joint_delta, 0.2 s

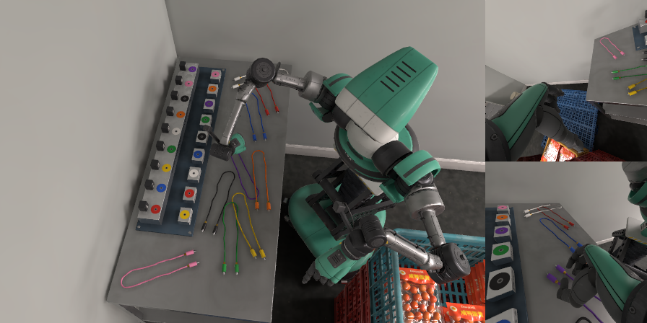R joints 128 39 -133 88 -68 112 36, 464 -340 75, 6 -42 -90, -99 -15 0, 11, tips 17 28 106, 18 66 108, 6 43 75, -10 40 66, -21 39 59. L joints 113 65 -61 101 81 -97 33, 519 310 316, 0 0 -100, -100 0 0, 72, tips 15 12 123, 16 -105 124, 6 -43 74, -10 -40 66, -22 -39 60. Torso joints 192. Base. Camera 846 467 1412, -25 -45 -86, -86 51 -2

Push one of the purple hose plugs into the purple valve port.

R466499499451525497556501t500500500i500501500m500500500r500500500l500500500 L500500500500500500500499t500500500i500500500m500500500r500500501l500500500 B500500500
